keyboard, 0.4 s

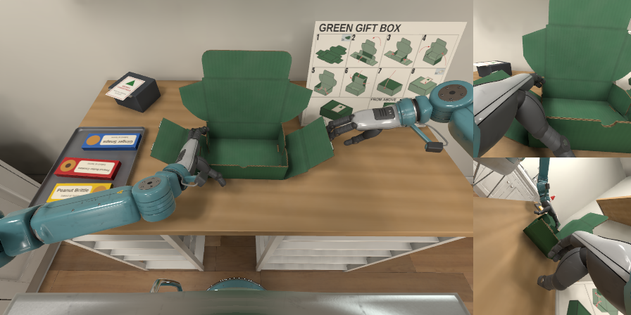R 285 433 372, -33 93 18, -94 -34 3, 45, tips 15 17 125, 21 77 125, 4 77 125. L -54 462 338, 66 65 38, 33 20 -92, 96, tips 15 37 105, 21 -130 107, 4 -131 108. Base. Head 0 54. Camera 510, 0 81 58, 100 0 0

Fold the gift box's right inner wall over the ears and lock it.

R> a74 r46 w2 L> thumb -1 0 0
